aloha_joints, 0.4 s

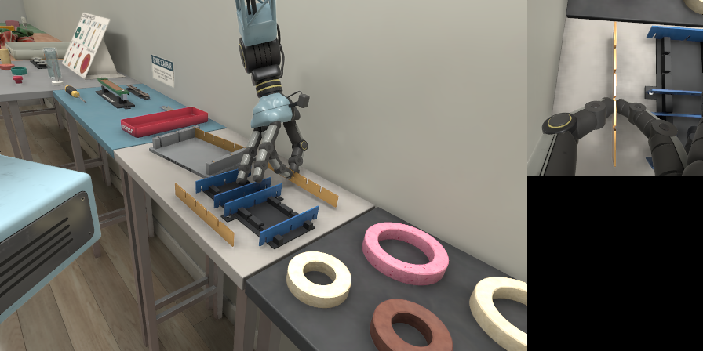R joints 21 45 12 103 -45 56 -124, 629 -253 925, -29 -41 -86, -83 56 1, 0, tips 0 -12 175, 30 119 162, 0 8 177, -30 119 162. Torso joints 567. Camera -64 -345 1262, 87 19 -46, 26 -96 8
[0.368, 0.791, 0.208, 1.802, -0.792, 0.972, -2.156, 0.00, 0.000, -0.012, 0.175, 0.030, 0.119, 0.162, 0.000, 0.008, 0.177, -0.030, 0.119, 0.162, 0.567]

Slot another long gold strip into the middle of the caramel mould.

[0.357, 0.728, 0.262, 1.793, -0.756, 1.064, -2.183, 0.00, 0.000, 0.004, 0.168, 0.030, 0.106, 0.170, 0.000, -0.015, 0.164, -0.030, 0.106, 0.170, 0.567]
